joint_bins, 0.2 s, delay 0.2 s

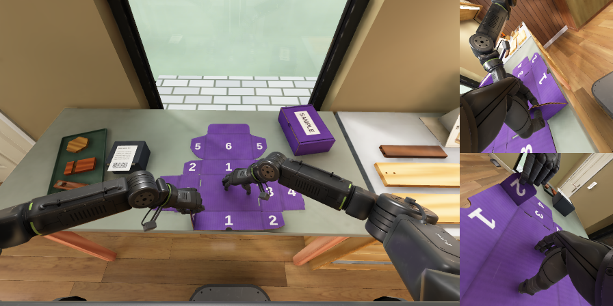R joints 42 31 -72 89 67 -46 -29, 457 -26 874, 1 1 -100, 25 97 1, 68, tips 12 -1 105, 17 78 106, 3 82 105, -10 81 102, -23 81 90. L joints 41 57 -77 119 65 -42 -24, 359 113 919, 5 0 -100, -17 99 -1, 0, tips 14 -29 90, 17 -41 90, 6 -38 54, -8 -34 48, -18 -34 44. Torso joints 856. Base. Head 0 52. Camera 123 1 1520, 62 0 -79, 0 -100 0

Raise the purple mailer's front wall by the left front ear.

128 128 128 128 128 128 128 218 127 127 128 128 128 128 128 128 128 128 128 128 128 128 128 134 117 130 107 151 118 112 0 128 128 128 128 128 128 128 128 128 128 127 127 128 127 127 128 128 128 128 128 128
